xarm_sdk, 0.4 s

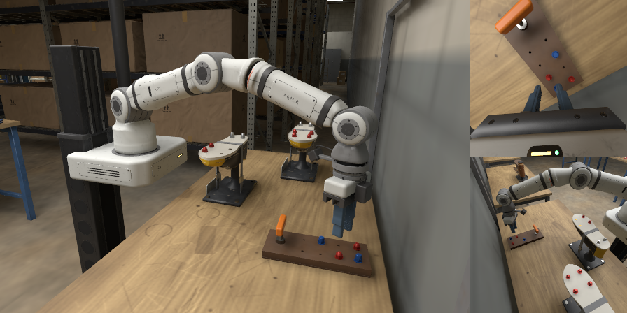R 759 -265 96, 0 0 -100, 49 87 1, 29. Camera 717 -894 442, -29 91 -30, 95 31 0
arm.set_servo_cartesian([758.6, -265.2, 96.1, 179.7, 0.1, 150.8])
arm.set_gripper_position(224)

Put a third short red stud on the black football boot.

arm.set_servo_cartesian([758.9, -264.8, 83.5, 179.7, 0.1, 150.7])
